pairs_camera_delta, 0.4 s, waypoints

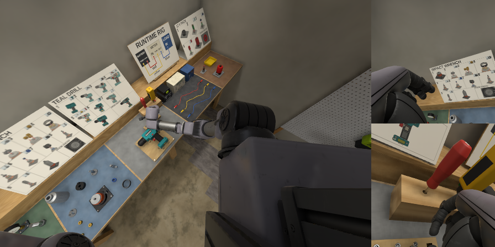R -244 -56 955, 0 47 88, -29 -85 45, 4, tips 16 32 107, 22 60 109, 5 43 74, -11 40 65, -27 37 59. L -451 67 219, 0 46 89, 99 11 -6, 96, tips 15 12 123, 26 -105 124, 5 -106 125, -16 -106 122, -40 -102 103. Base. Head -83 62. Camera 1723, 0 -46 -89

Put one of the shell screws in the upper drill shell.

R: position x=+0 y=+1 z=+3 rotation rx=+0.2 ry=+0.0 rz=+0.0 grip=+3 thumb thumb_x=+0 thumb_y=-2 thumb_z=+1 index index_x=+0 index_y=+3 index_z=+1 middle middle_x=+0 middle_y=+1 middle_z=+1 ring ring_x=+0 ring_y=+0 ring_z=+1 little little_x=+0 little_y=+0 little_z=+0 | L: position x=+0 y=+0 z=+0 | base forward=+0 left=+0 turn_left=+0.0
